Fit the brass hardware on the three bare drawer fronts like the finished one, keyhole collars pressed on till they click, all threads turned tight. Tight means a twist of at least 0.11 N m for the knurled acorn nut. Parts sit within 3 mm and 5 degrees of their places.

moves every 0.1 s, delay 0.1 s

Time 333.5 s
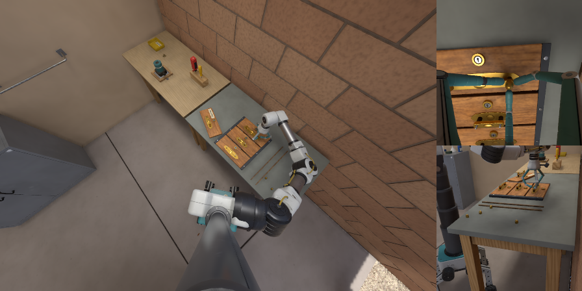C569 R581771371500600500538500408022t500482667i515509668m485508667e617693290

R499498499500414501500
R499498500500414501500
R499499499500414501500
R499499499501414500500
R499499499501414500500
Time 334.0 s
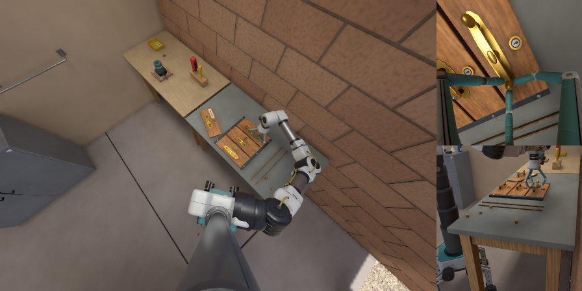C569 R581771371500600499600500494022t500482667i515509668m485508667e619689291

R499498499500414500500
R499498499500414500500
R499499499500415500500
R499498499500415500500
R499499499500419500500t500503500i497498500m502499500
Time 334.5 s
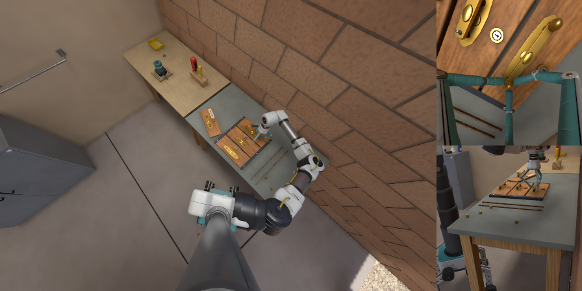C569 R581771371500600500549500587022t500482667i515509668m485508667e620685292

R499498500500439500500t500505500i495497500m504498500
R499499500500463500500t500505500m504498500
R499499499t500505500i499500500m504498500
Rt500500499m504498500
Rt500504497i495496496m504498497
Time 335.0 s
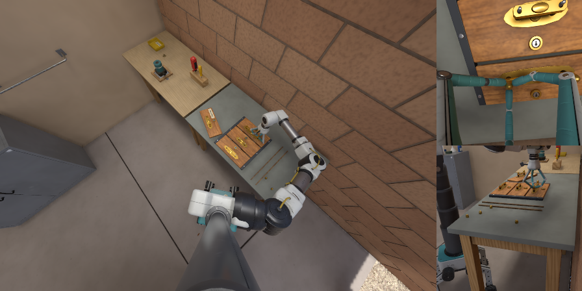C569 R581771371500600500488500599013t500487668i511507668m488506668e620683293

Rt500508495i489493493m508495494
Rm508495494
Ri490494495
hold
hold
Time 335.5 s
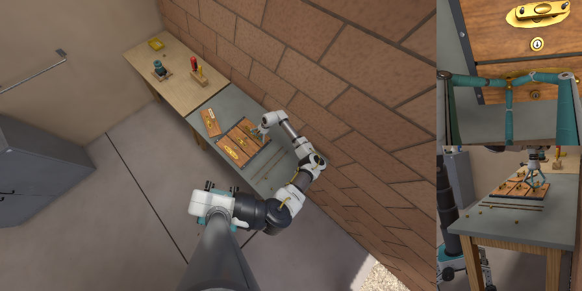C569 R581771371500600500486500599011t500488667i510506667m489506667e620683292

R499498499500525500500e498506498
R499498499500549500500
R499498499500571500500m509495495
R499498499500580500500
R499499499500583500500t500508496i489494494m510494494
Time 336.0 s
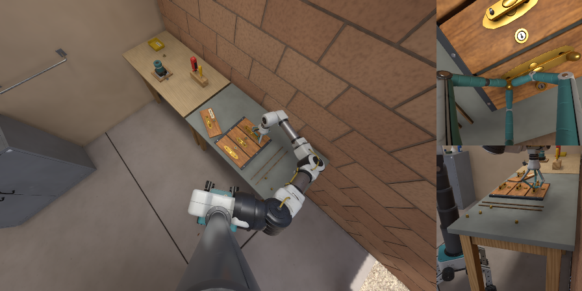C569 R581772371500600500543500590011t500488667i511506667m489506667e620686292

R499499499500584500500t500509495i488494493m511493493
R499499499500585500500t500510494i486493492m512493492
R499499499500585500500
R499499499500585500500
R499499499500585500500m513493492
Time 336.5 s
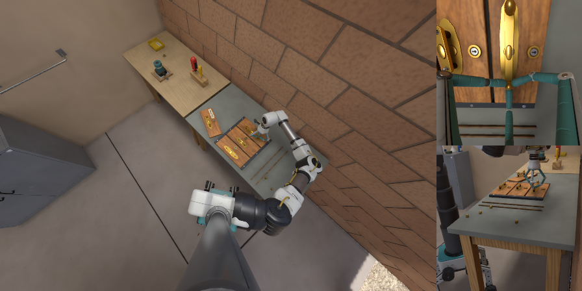C569 R582772371500600500600500503011t500488666i510506667m489506667e619689291

R499499499500585500500e495514496
R499499499500585500500
R499499499500585500500
R499499499500585500500
R498499499499586500500
